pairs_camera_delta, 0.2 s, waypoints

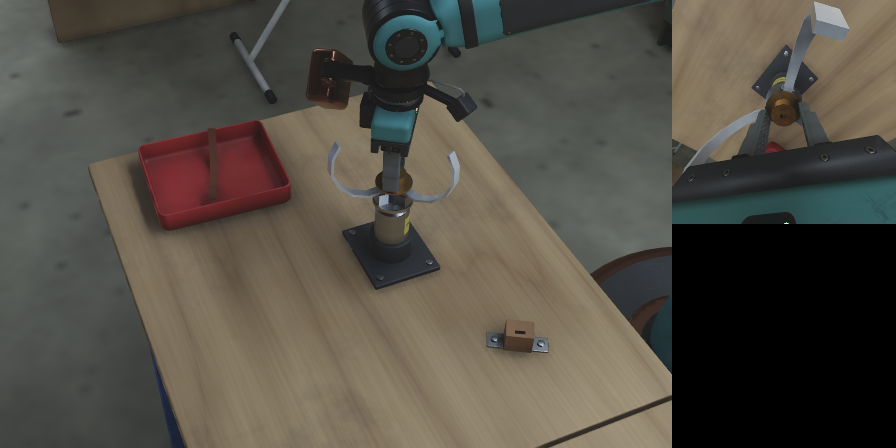R 77 -70 1263, 1 71 70, -20 69 -70, 39. Camera 988, 0 -71 -70

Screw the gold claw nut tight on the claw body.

position x=+0 y=-1 z=+0 rotation rx=-0.2 ry=-28.2 rz=-27.7
